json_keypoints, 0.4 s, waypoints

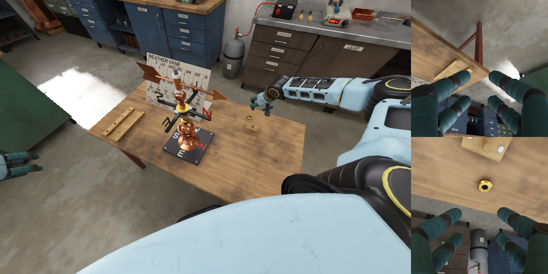R 540 -490 133, 41 -17 -90, 40 92 0, 43, tips 18 -29 131, 19 30 131, -19 30 131, -19 -30 131. L 434 421 295, 50 0 -87, -1 100 0, 21, tips 19 19 131, 19 -19 131, -19 -19 131, -19 19 131. Base. Camera 118 -24 679, 51 -18 -84, -34 -94 0
{"right": {"points": [491.7, -469.6, 240.8, 527.9, -519.0, 132.9, 552.8, -461.3, 133.1], "thumb": [18.2, -29.3, 130.9], "index": [18.6, 29.7, 131.1], "middle": [-18.6, 29.5, 130.9], "ring": [-18.6, -29.8, 131.0]}, "left": {"points": [374.0, 421.2, 398.9, 433.5, 442.0, 294.7, 433.8, 400.5, 294.8], "thumb": [18.5, 18.7, 131.1], "index": [18.6, -19.0, 131.3], "middle": [-18.6, -18.9, 130.9], "ring": [-18.6, 19.0, 131.3]}, "base": [0.0, 0.0, 0.000]}

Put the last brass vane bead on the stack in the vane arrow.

{"right": {"points": [525.3, -456.8, 161.9, 546.9, -520.9, 57.9, 590.1, -475.2, 57.8], "thumb": [18.2, -29.4, 130.9], "index": [18.6, 29.8, 131.0], "middle": [-18.6, 29.6, 130.9], "ring": [-18.6, -29.8, 130.9]}, "left": {"points": [374.4, 421.3, 398.2, 433.7, 442.0, 293.9, 434.0, 400.6, 294.1], "index": [18.6, -19.4, 131.4], "middle": [-18.6, -19.6, 130.9], "ring": [-18.6, 18.8, 131.2]}, "base": [-0.1, 0.0, 0.000]}
